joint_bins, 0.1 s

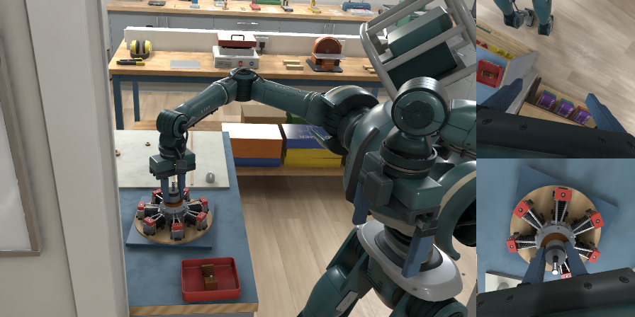R joints 97 54 -101 94 -86 85 -66, 491 -298 96, 0 0 -100, 97 26 0, 33. L joints -7 125 42 115 -45 100 -135, 307 281 351, 0 0 -100, 0 100 0, 110. Torso joints 414. Base. Camera 698 673 743, -33 -82 -47, -94 34 6

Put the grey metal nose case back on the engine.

128 128 128 128 128 128 128 111 128 128 128 128 128 128 128 255 128 128 128 128
